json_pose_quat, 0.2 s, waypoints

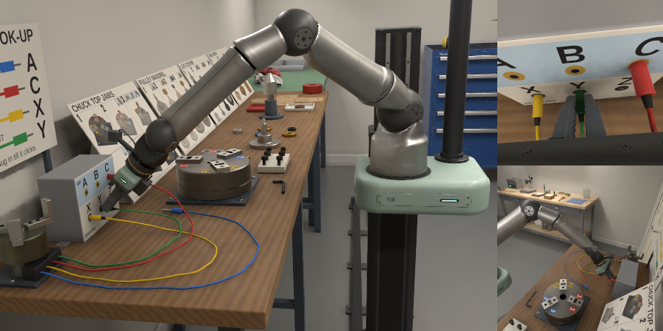R 354 -671 56, 0 -68 -74, -100 0 0, 10. Camera 1409 -103 484, -93 -20 -29, -20 98 -5
{"arm": {"position": [0.354, -0.671, 0.056], "rotation": [0.255, 0.659, -0.659, 0.257], "gripper": 0.010}}

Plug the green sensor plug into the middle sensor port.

{"arm": {"position": [0.353, -0.670, 0.056], "rotation": [0.259, 0.657, -0.659, 0.260], "gripper": 0.000}}
